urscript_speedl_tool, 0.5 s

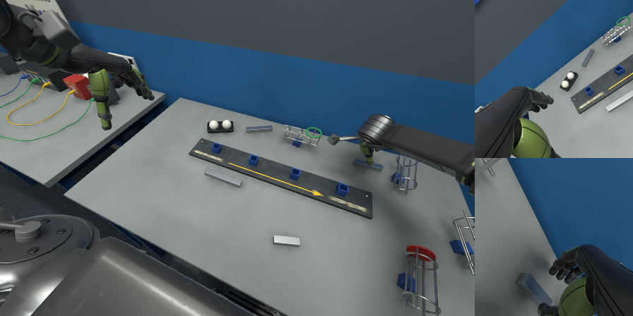R 461 486 434, 45 88 -16, 32 1 95, 45, tips 15 17 124, 21 77 125, 4 77 125, -12 77 122, -27 79 109. L -231 228 341, 0 100 0, -40 0 -91, 96, tips 15 12 123, 21 -106 124, 4 -106 125, -13 -107 122, -28 -104 102. Base. Camera 1388, 0 75 66, 100 0 0

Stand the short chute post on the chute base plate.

speedl(in_tool([0.013, -0.003, 0.023, 0.00, 0.00, 0.00]), a=5) # right
rq_move(162) # right
set_thumb([0.000, 0.011, 0.000]) # right
set_index([0.000, -0.010, 0.000]) # right
set_middle([0.000, -0.010, 0.000]) # right
set_ring([0.000, -0.010, 0.000]) # right
set_little([0.000, -0.010, 0.000]) # right
speedl(in_tool([0.000, 0.001, 0.000, 0.00, 0.00, 0.00]), a=5) # left
rq_move(0) # left
set_thumb([0.000, 0.000, 0.000]) # left
set_index([0.000, 0.000, 0.000]) # left
set_middle([0.000, 0.000, 0.000]) # left
set_ring([0.000, 0.000, 0.000]) # left
set_little([0.000, 0.000, 0.000]) # left
set_base([0.000, 0.000, 0.000])
